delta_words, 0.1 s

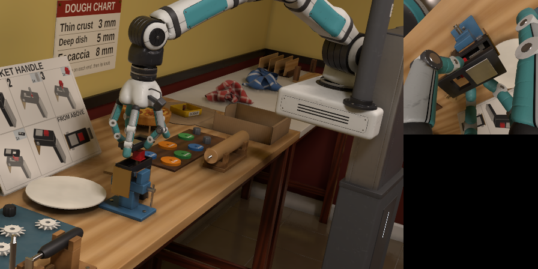R -89 465 1396, 0 100 0, -91 0 42, 41, tips 0 -29 146, 93 -31 144, 16 23 146, -16 23 147, -95 -31 143. Base. Camera 640, 4 29 95, 99 -14 0

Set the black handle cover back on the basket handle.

R right 0 tipaway 0 close 15t500517492i500500500m497487495r504486494l496498497
